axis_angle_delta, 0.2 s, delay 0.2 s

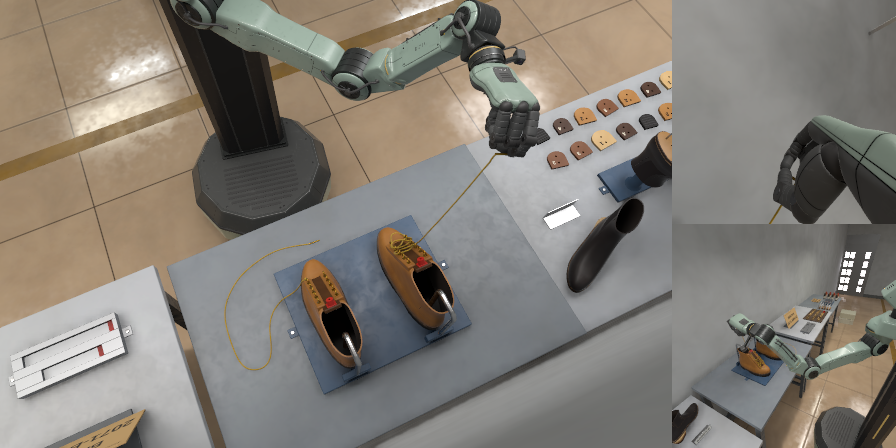R 706 493 458, 71 -22 -67, 70 13 71, 0, tips 22 48 128, 25 64 130, 8 54 75, -14 51 68. Camera 1082 100 1236, -38 8 -92, 23 97 -2

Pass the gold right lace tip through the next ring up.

position: 0.0 0.1 0.3; rotation: 0.32 -0.75 0.58 0.3; gripper: 0.0; thumb: 0.1 0.5 -0.2; index: 0.1 -0.5 -0.3; middle: 0.0 0.0 0.1; ring: 0.0 0.0 0.0
